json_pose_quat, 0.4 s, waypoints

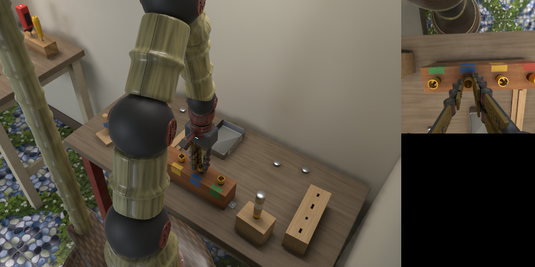R 388 220 923, 0 0 -100, -25 97 0, 21. Camera -124 -368 1871, 46 53 -72, 76 -65 1
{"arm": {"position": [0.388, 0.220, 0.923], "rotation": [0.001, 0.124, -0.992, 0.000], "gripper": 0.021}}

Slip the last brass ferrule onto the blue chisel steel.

{"arm": {"position": [0.388, 0.219, 0.919], "rotation": [-0.001, 0.124, -0.992, 0.000], "gripper": 0.000}}
